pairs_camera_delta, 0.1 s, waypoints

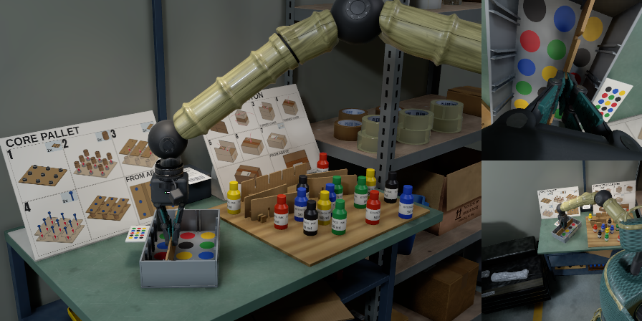R -159 172 1358, 0 94 33, -100 1 -1, 3. Base. Camera 670, 0 -94 -33

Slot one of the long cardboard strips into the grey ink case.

position x=+0 y=+3 z=+0 rotation rx=+0.0 ry=+0.0 rz=-0.1 grip=+10 | base forward=+0 left=+0 turn_left=+0.0
